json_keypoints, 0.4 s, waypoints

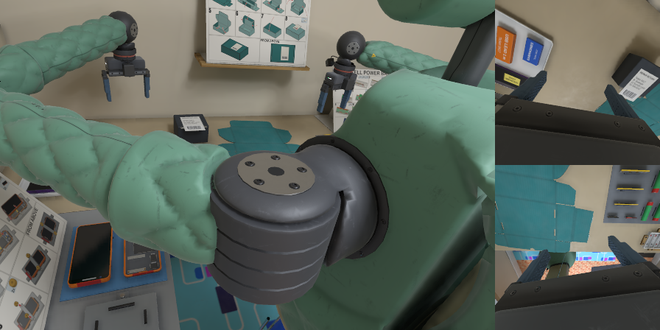R 558 -427 229, -1 0 -100, 0 -100 0, 110. L 895 191 198, -1 0 -100, 0 -100 0, 110. Base. Camera -78 408 600, 66 -51 -56, -54 -83 13
{"right": {"points": [559.1, -426.7, 349.2, 558.2, -361.6, 229.3, 558.2, -491.6, 229.1]}, "left": {"points": [896.0, 190.8, 317.6, 895.3, 126.1, 197.5, 895.2, 256.1, 197.8]}, "base": [0.0, 0.0, 0.000]}

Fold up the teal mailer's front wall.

{"right": {"points": [550.9, -426.7, 353.1, 551.0, -361.5, 233.2, 551.0, -491.5, 233.0]}, "left": {"points": [888.4, 190.3, 324.3, 888.7, 125.6, 204.2, 888.6, 255.6, 204.5]}, "base": [-81.1, -7.4, 0.000]}
